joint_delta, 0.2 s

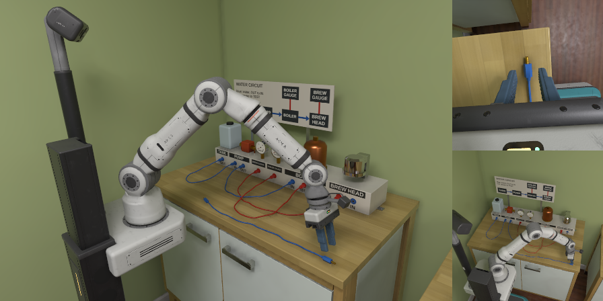R joints 59 41 93 -14 34 42, 361 -556 63, 0 -26 -97, -100 0 0, 32. Torso joints 565. Base. Camera -395 -968 652, 63 71 -32, 73 -68 -5

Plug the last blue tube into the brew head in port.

R499522508488471515500
